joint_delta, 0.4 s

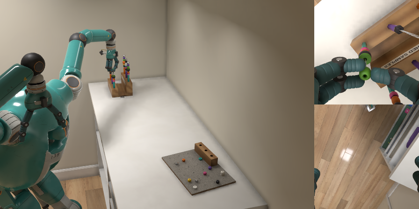R joints 170 100 -91 121 140 -115 4, 278 -284 1166, -1 0 -100, 47 88 0, 126, tips 0 -75 146, 12 74 147, -12 74 147. L joints 80 139 -110 55 -37 77 7, 59 810 972, 4 3 -100, 12 99 4, 5, tips 0 13 129, 12 -9 131, -12 -10 130. Torso joints 394. Base. Camera 961 -1198 1772, -26 86 -43, 96 29 0

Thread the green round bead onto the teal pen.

L503499494504501494501495t500497499i500502499m500502499 B500500500
